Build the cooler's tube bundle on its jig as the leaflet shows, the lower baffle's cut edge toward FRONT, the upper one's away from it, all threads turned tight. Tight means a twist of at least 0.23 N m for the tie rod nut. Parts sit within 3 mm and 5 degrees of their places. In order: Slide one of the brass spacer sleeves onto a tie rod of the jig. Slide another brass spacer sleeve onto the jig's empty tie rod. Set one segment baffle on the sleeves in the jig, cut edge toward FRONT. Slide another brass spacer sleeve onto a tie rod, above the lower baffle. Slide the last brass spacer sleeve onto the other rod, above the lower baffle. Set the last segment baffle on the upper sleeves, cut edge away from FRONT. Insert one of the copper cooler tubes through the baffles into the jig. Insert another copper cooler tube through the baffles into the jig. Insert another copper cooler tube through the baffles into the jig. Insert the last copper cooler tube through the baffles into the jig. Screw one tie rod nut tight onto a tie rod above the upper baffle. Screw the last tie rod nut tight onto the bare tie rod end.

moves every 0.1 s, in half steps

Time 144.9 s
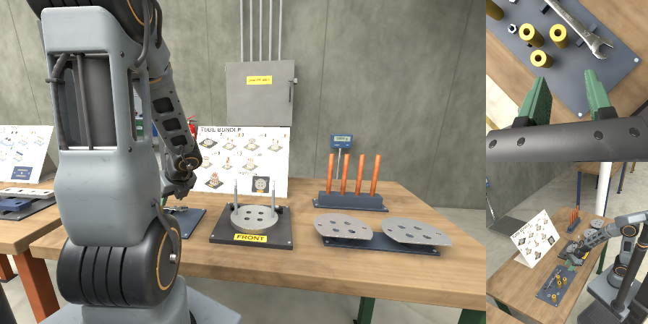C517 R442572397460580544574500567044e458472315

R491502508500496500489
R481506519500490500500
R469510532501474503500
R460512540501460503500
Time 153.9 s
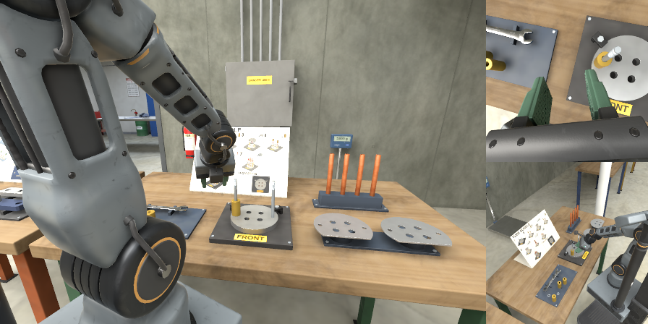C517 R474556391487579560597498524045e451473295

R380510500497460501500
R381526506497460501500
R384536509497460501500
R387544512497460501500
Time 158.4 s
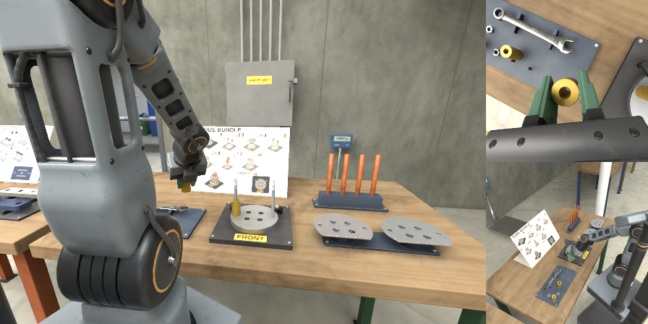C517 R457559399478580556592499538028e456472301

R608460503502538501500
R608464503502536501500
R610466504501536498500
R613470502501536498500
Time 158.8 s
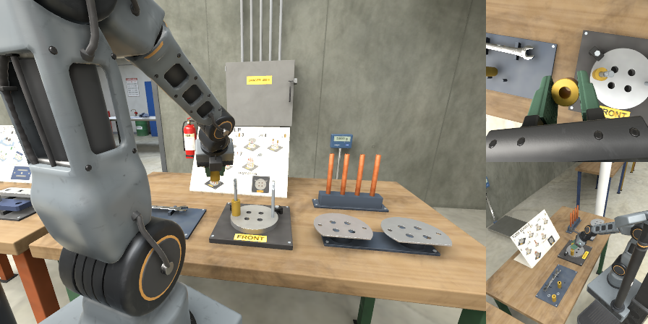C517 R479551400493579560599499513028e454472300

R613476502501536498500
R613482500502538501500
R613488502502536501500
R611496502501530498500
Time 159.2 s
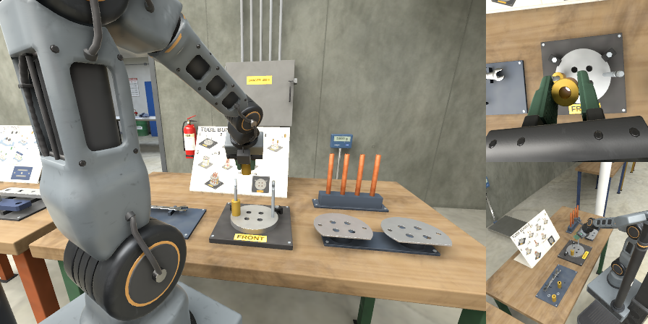C517 R503547399508579561599500487028e456472305

R602504501501522498500
R575510501501514498500
R548512501
R525508500
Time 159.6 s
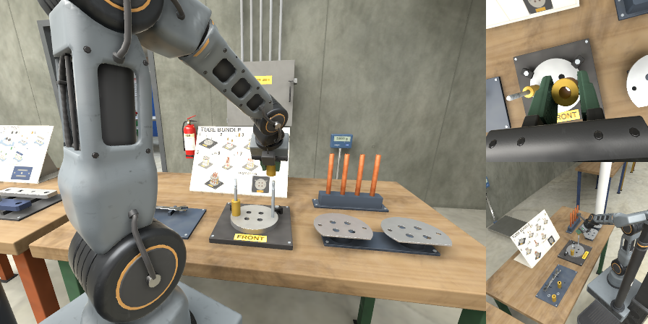C517 R519549399516579560597499476028e461472312

hold
hold
hold
R498506499
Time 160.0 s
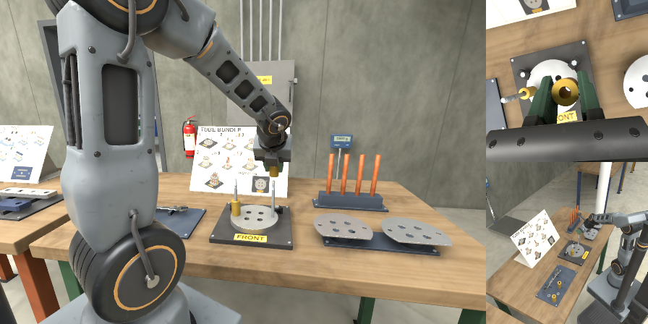C517 R520549399516579560597498476028e462472313

R498514499497500501500
R500518500
R500518500
R500520500
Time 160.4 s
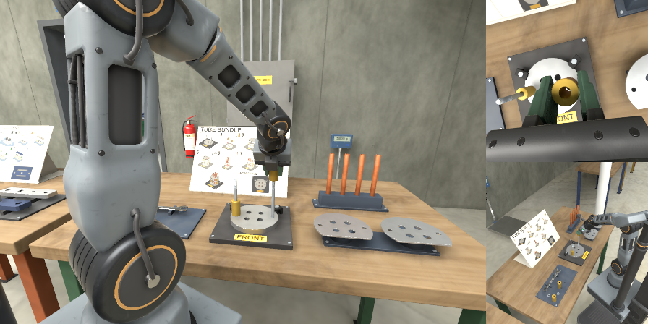C517 R520553399515580559597499476028e463472314

R500524500
R500532500
R500544500
R500560500
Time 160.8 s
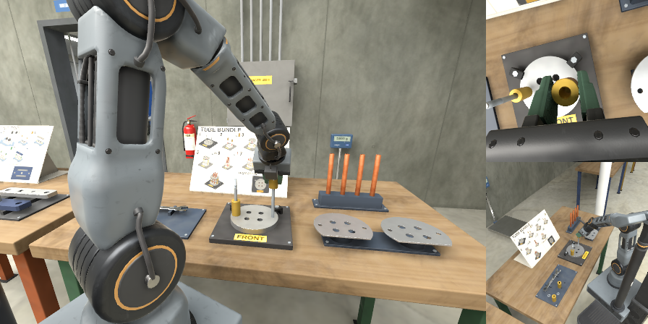C517 R520560399515580558597499476028e466473317

R500574500
R500580500
R500576500
R500560500
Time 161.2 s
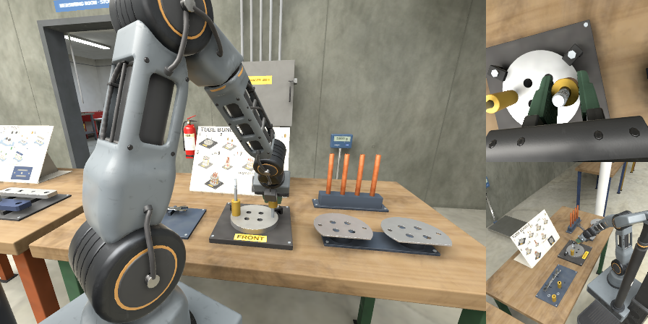C517 R520576399515580558597499476028e473475326

R500542500
R500526500
R500518500
R500508500
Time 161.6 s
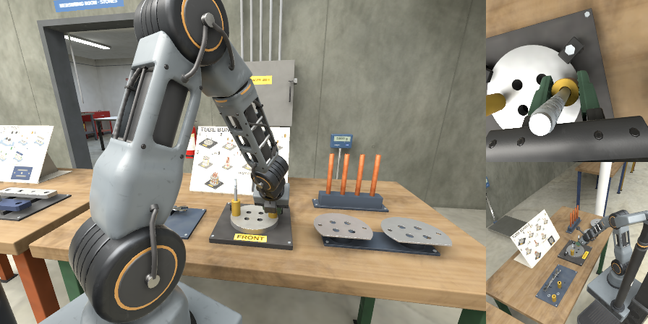C517 R520583399515580557597499476028e477477330

hold
hold
R500502500500500500517
hold
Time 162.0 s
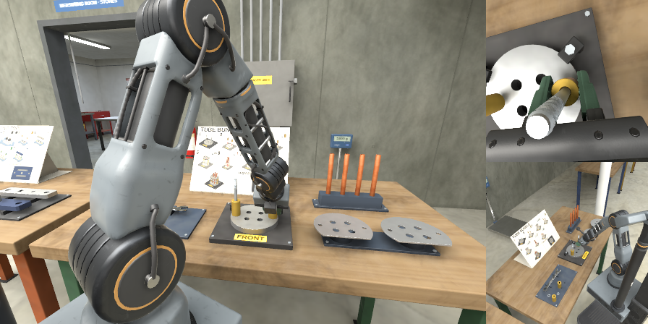C517 R520584399515580558597499476028e477477330

hold
hold
R499500502
hold
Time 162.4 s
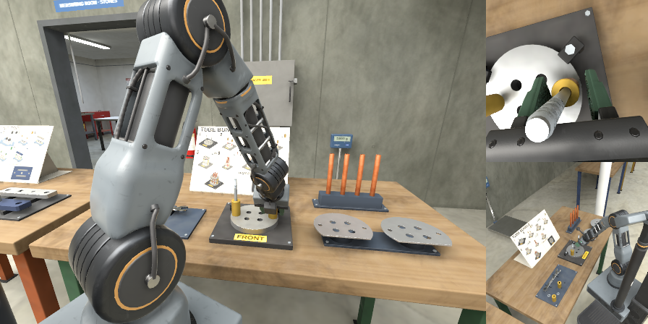C517 R520584399515580558597499476045e477477330

hold
hold
R499484491
R495466482
R493442470
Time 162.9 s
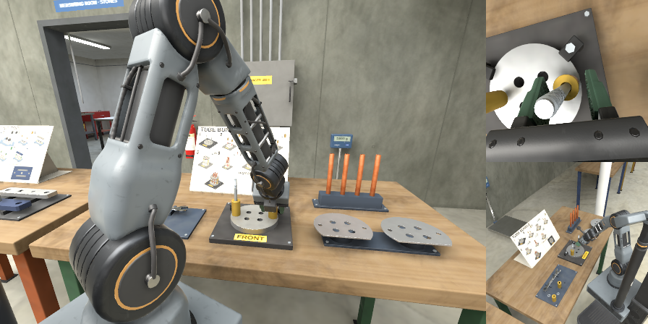C517 R520581397515580558597499476045e475476327

R493426462
R506418456
R523420455500498500485
R556442461502496501500
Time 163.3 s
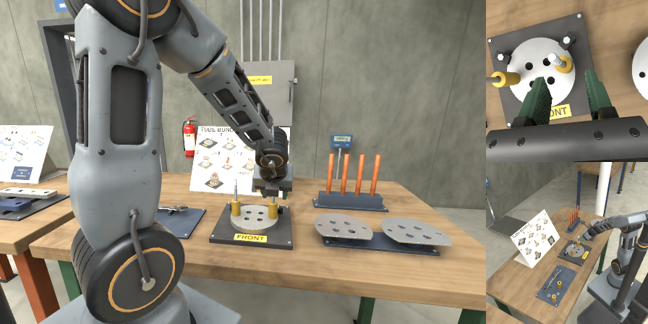C517 R521564389515580559597498477045e464472314

R585468470504496499500
R604496483504496499500
R609510488504496499500
R607524494506496500500
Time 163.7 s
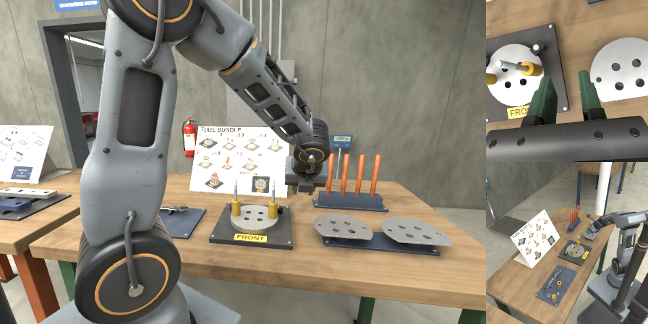C517 R541561384513578561598499480030e474474318

R604530497507496498500
R598536502505498497500
R587538505505498497500
R563534505
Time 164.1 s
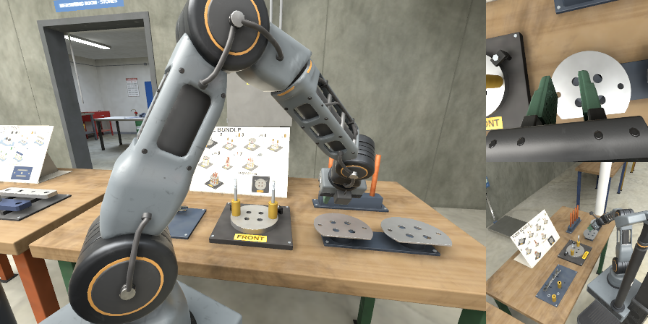C517 R561569384512575565598499482030e492481323

R541528505
R518514504
R506506502
hold
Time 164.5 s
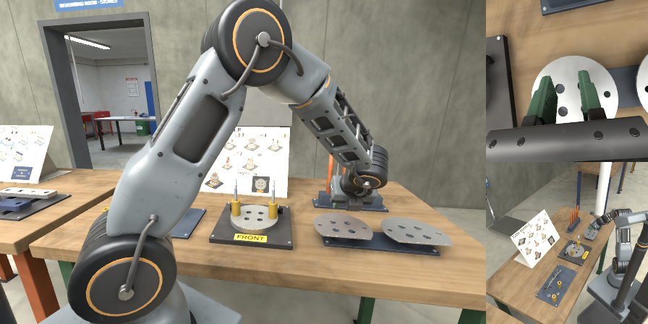C517 R566572384512575565598499482030e497485325

hold
R501510504
R501524509
R502538513
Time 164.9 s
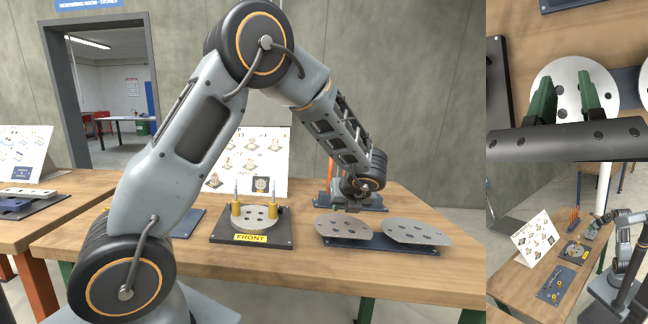C517 R567575385513575565598499482030e498486326

R501542515
R501534511
R499526504
R500522500
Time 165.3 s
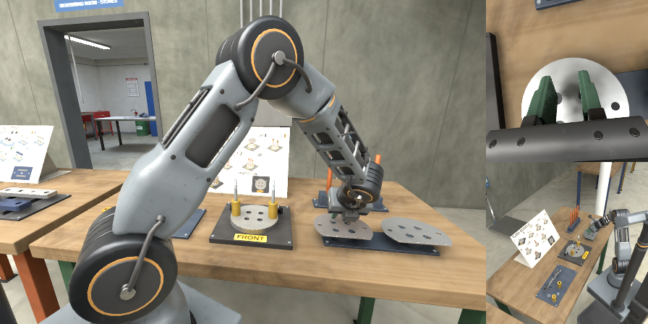C517 R567582387513575565598499482030e502489328

R501520498
R500512500
hold
hold
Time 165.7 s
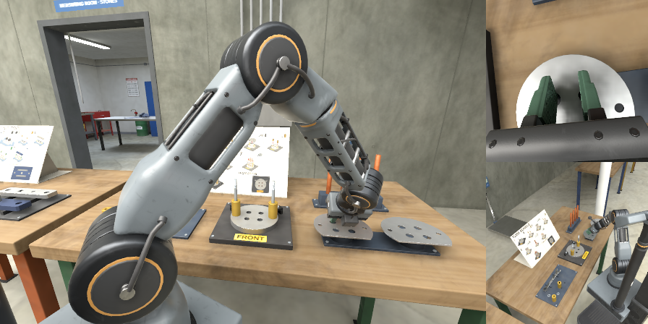C517 R567585387513575565598499482030e503490329

hold
R500500500500500500471
hold
hold
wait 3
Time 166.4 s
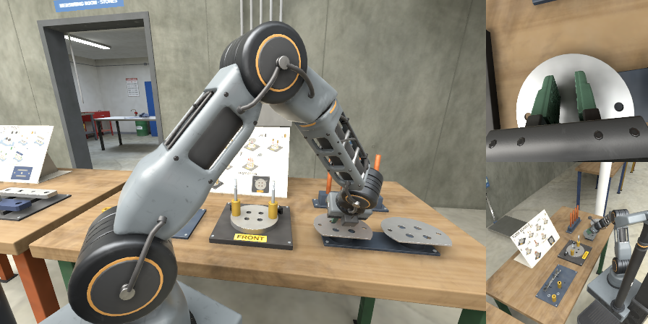C517 R567585387513575565598499482022e503490329

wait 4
R500486500
R498466499
R493438502
R482416505
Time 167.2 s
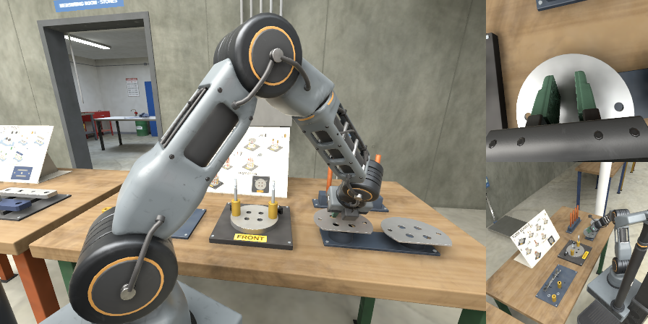C517 R566579387513575565598499482022e500487328

R465408512
R448408519
R434416523
R424426526
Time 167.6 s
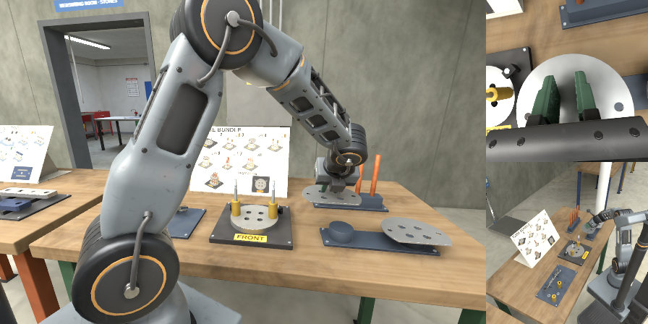C517 R556560391513575565598499482022e486479324

R415438530
R410448532
R406460533
R403472534
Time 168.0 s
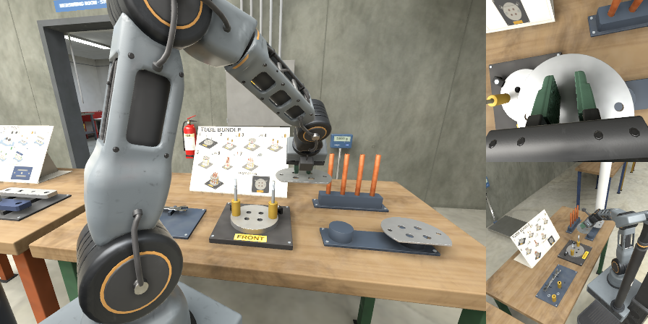C517 R538549398513574565598499482022e471474319

R401484536
R401496534
R406510531
R415520530
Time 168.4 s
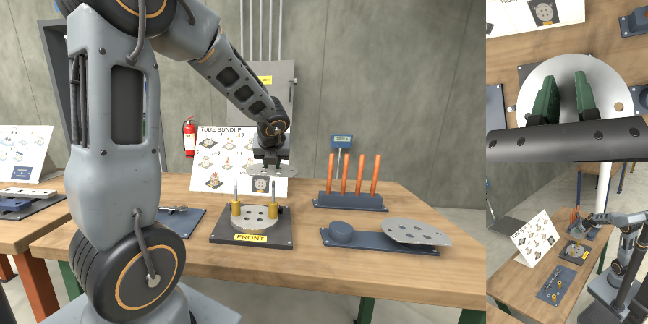C517 R517549406513574566598498482022e463472314

R436522522
R458518514
R479508506
hold
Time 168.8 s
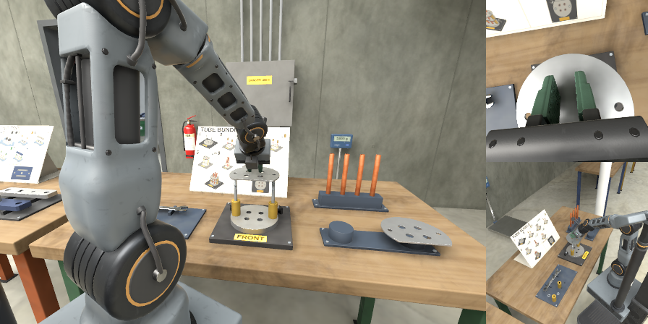C517 R507552409513574566598499482022e462472315

R501498498
hold
hold
hold
R501504498
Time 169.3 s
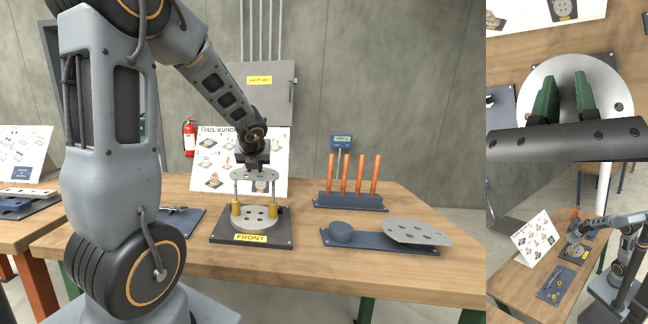C517 R507552409513574566598499482022e462472315

R499510497503500499500
R499516497
R499516497
R501514498
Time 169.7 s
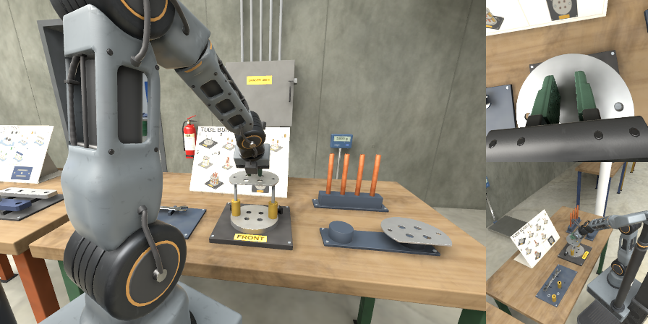C517 R507556409513573567598498482022e462472316

R501516498
R500520500
R500526500
R500532500
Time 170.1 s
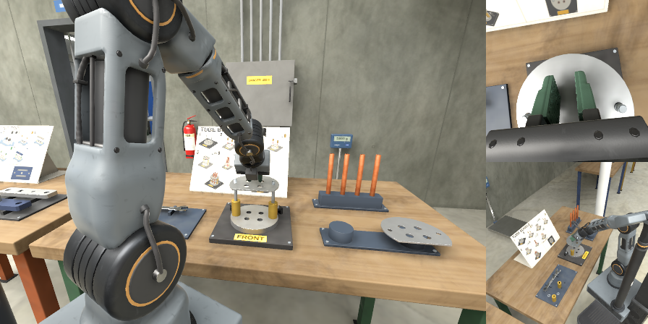C517 R507561409513574566598498482022e464473318

R500536500
R500540500
R500540500
R500538500
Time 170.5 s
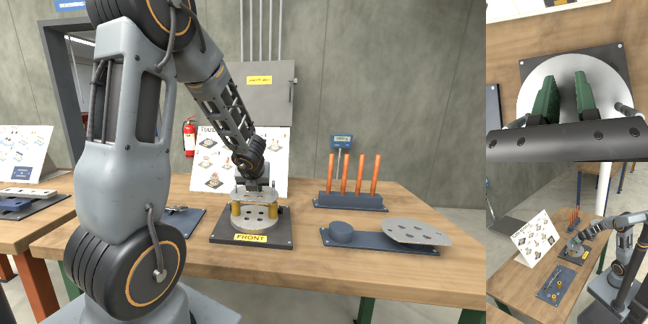C517 R507570409513574566598498482022e467474323

R500530500
R500520500
R498514499
hold
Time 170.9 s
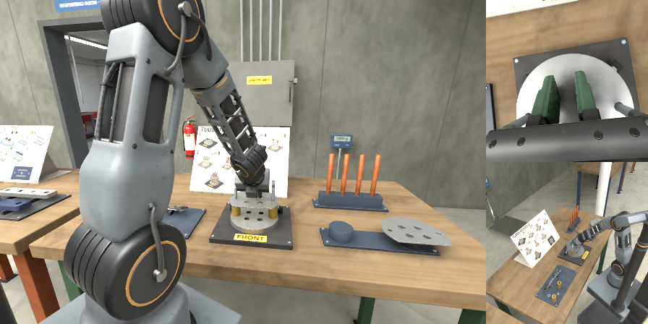C517 R507574408513574566598498482022e469475327

R500502500
R500500500
hold
R500502500500500500510
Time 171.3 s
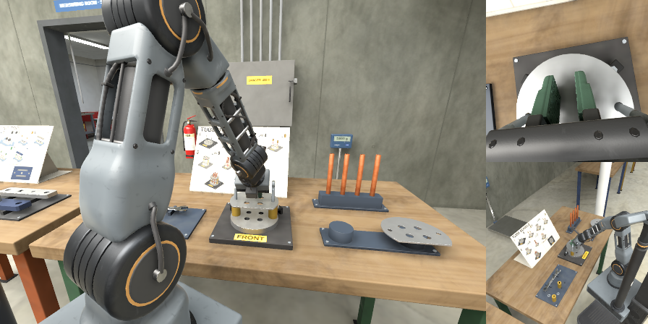C517 R507574408513574566598498482022e469475327

R500502500501500498507
hold
hold
hold
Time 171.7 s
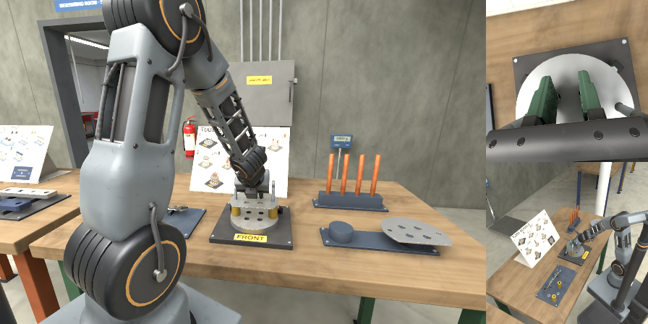C517 R507575408513574566598498482029e469475327

hold
R500498500
hold
hold
hold
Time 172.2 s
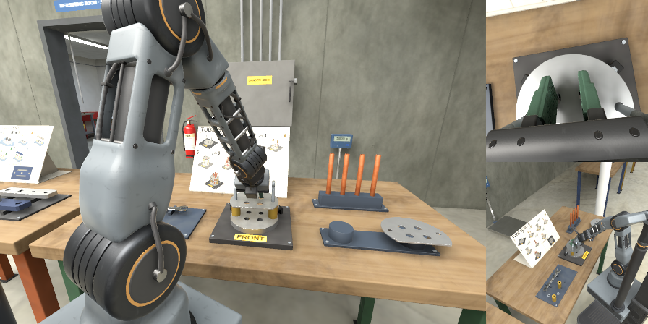C517 R507574409514574566598498482029e469475327

R500484500
R498464499499498502500
R496442499499496502500
R494430498
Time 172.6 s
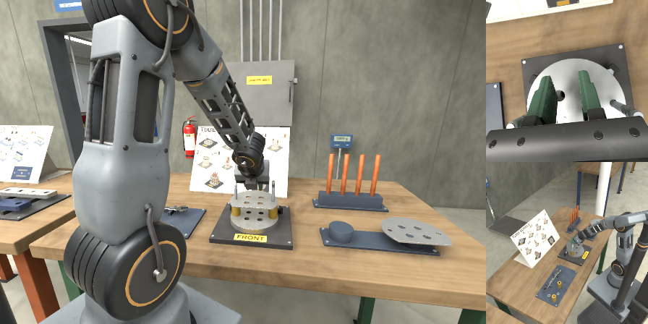C517 R507565409512574566599498484029e466473322

R480420498497490501515
R455416496496476501500
R431428493494466500500
R404454491492458499500
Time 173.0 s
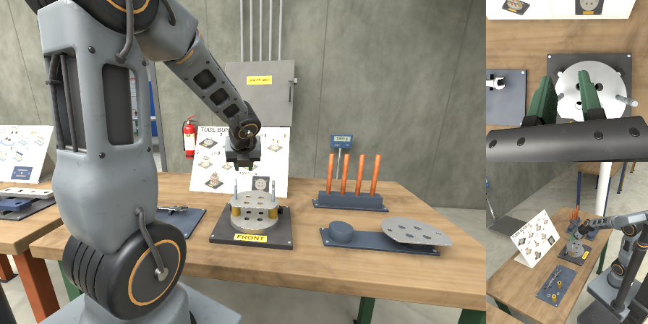C517 R496549408500576565600498502031e459472311

R389482492492454499500
R382502494494452500500
R385518493494452500500
R385528493494452500500
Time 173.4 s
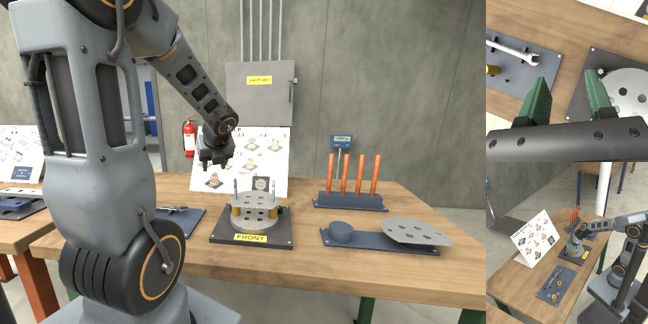C517 R472550407480579558594498535044e457472307

R387536491494452500500
R387542491494452500500
R390546490494452498500
R392550491495452496500
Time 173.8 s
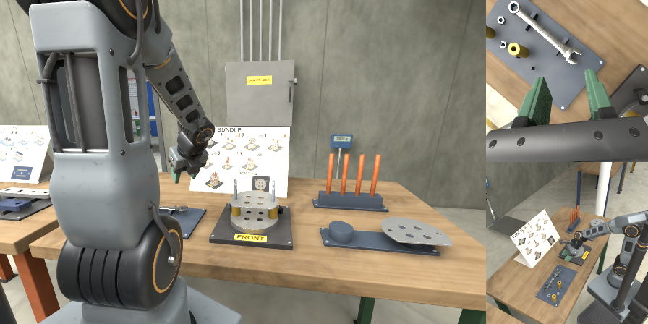C517 R449559405464582544576498564044e458472311

R396552490495452496500
R398556491495452496500
R404558492495456496500
R408558492497464497500
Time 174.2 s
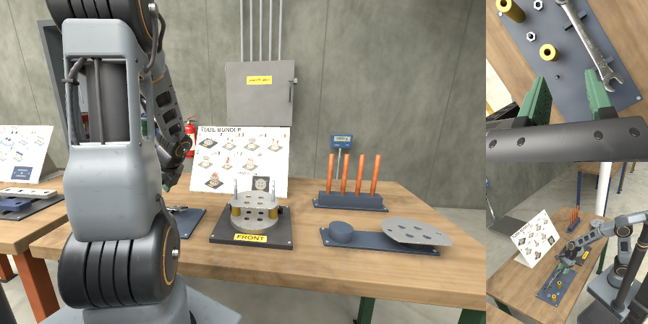C517 R428571404456585528552499585044e456473323

R424552495498476499500
R449542496500488500500
R471528499
hold
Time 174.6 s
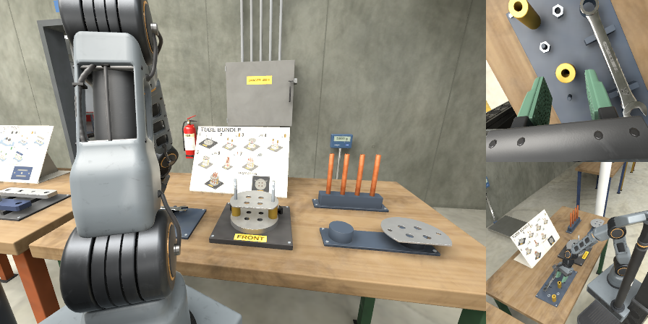C517 R418578404454586524545499589044e453476332

hold
hold
R500500500500498500500
hold
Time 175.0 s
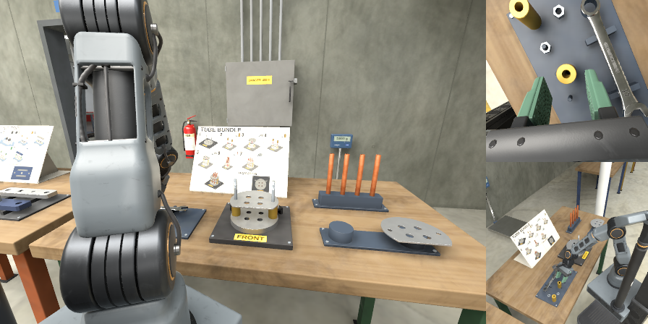C517 R418578404454586524544499590044e453476332

hold
R496514501
R493530502
R491540503
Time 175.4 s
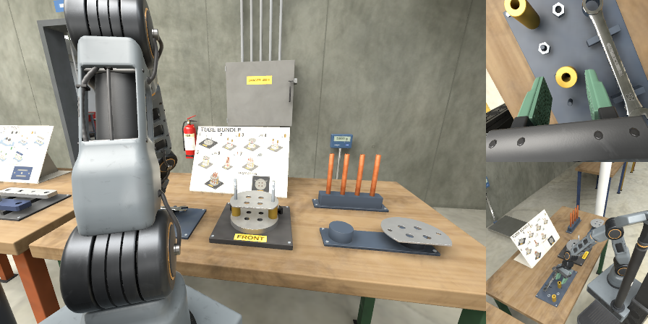C517 R417582404454586524544499590044e452477335

R491542503
R492538504
R495530503
R497516501
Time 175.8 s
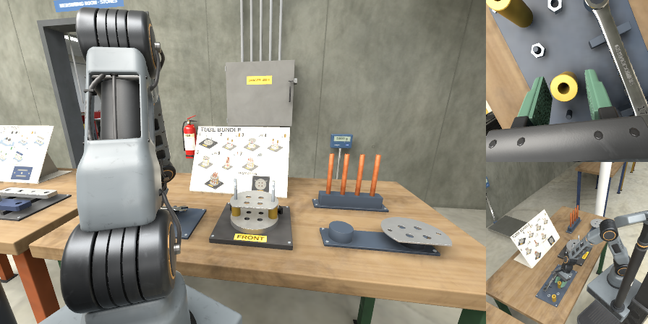C517 R416590405454586524544499590044e450479341

hold
R500500500
hold
R500500500500500500460
R500500500500500500460
R500500500500500500460
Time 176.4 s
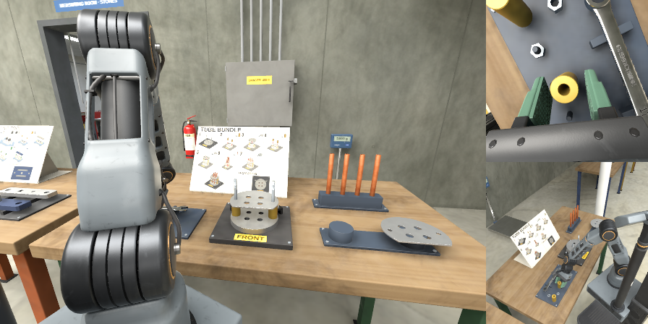C517 R416590405454586524544499590039e450480342

hold
R500500500500500500466
hold
hold
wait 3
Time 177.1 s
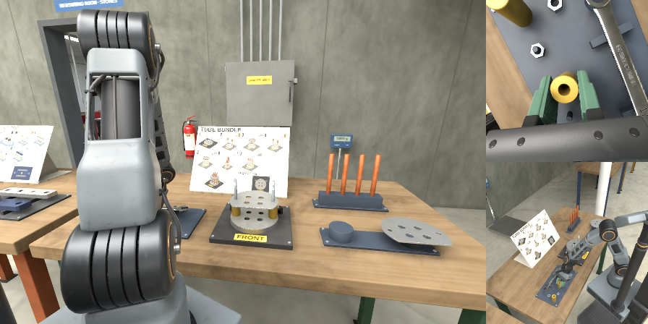C517 R416590405454586524544499590028e450480342

R502482501
R504462499500502500500
R521436498500510500500
R542420499500520500500
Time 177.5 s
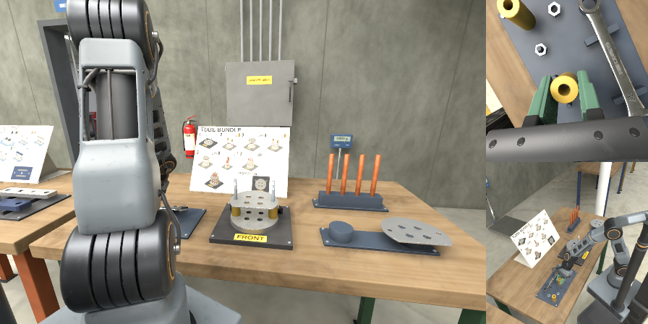C517 R418581404455586526549499587028e451477336

R567418500500532500500
R584426501500542500500
R594436501500546500500
R600442502500548500500
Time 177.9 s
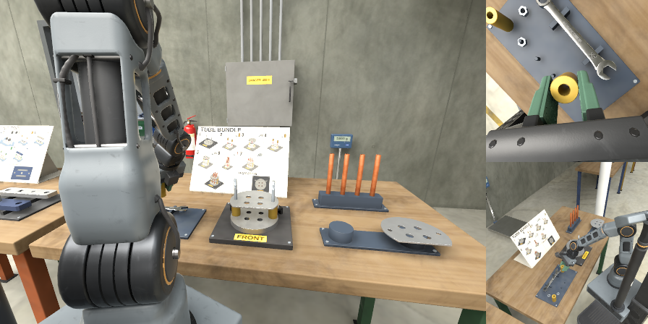C517 R436566404464585538572499569028e457472319

R605448500500550500500
R607454500500550500500
R609458499500548500500
R613460500501548498500
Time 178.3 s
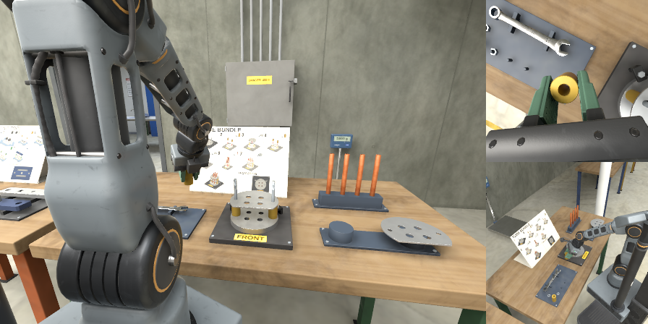C517 R459556404479585549592500540028e457472308

R613464500501548498500
R611468500500548500500
R612474498500544500500
R604480497501534498500
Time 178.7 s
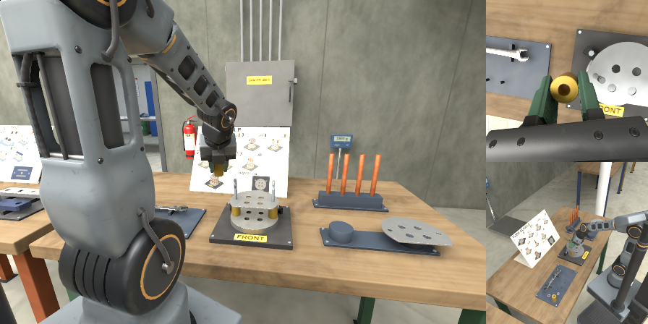C517 R482550403495585553600500509028e456472305

R578490498501520498500
R552500500500510500500
R527502500
hold
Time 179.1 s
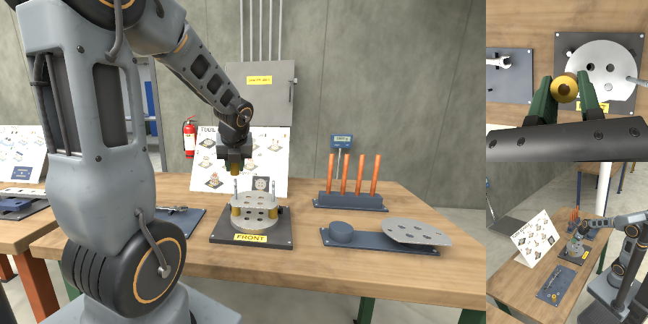C517 R491550403499585553600500503028e457472307

hold
hold
R500506500
R500514500501500498500
